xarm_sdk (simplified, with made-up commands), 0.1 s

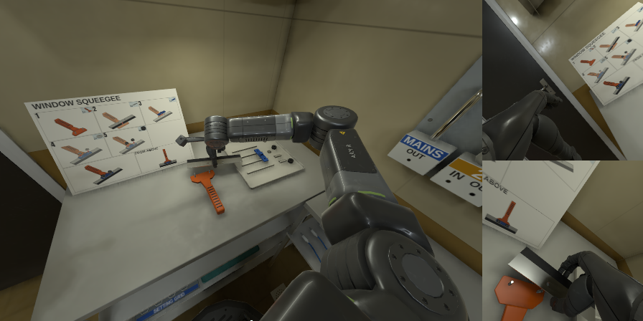R 553 -299 857, -4 -7 -100, 92 -40 -1, 44, tips 15 15 124, 24 74 125, 7 74 126, -10 42 57, -22 41 52. L 529 271 960, 53 -4 -85, -85 7 -53, 96, tips 15 12 123, 21 -106 124, 4 -106 125, -13 -107 122, -28 -104 102. Base. Head -39 36. Camera 125 -54 1300, 55 -50 -67, -62 -78 8
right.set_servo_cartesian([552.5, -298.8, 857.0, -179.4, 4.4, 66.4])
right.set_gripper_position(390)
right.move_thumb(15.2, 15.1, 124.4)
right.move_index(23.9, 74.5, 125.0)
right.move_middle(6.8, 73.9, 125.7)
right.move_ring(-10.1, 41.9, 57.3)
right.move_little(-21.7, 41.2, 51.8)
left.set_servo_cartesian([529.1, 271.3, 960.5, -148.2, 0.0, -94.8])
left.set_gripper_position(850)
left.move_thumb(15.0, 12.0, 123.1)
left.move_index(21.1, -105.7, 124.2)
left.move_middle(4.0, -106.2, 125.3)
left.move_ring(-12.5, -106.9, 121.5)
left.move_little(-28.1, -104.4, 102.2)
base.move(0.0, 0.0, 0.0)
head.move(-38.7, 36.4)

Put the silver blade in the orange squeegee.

right.set_servo_cartesian([556.3, -278.7, 854.2, -179.1, 4.2, 73.9])
right.set_gripper_position(261)
right.move_thumb(15.8, 23.2, 123.5)
right.move_index(23.6, 72.3, 124.7)
right.move_middle(6.6, 68.2, 124.4)
right.move_ring(-10.6, 41.4, 58.0)
right.move_little(-21.4, 41.2, 51.7)
left.set_servo_cartesian([528.6, 271.1, 960.7, -148.1, -0.1, -94.8])
left.move_thumb(15.0, 11.9, 123.1)
left.move_index(21.1, -105.6, 124.2)
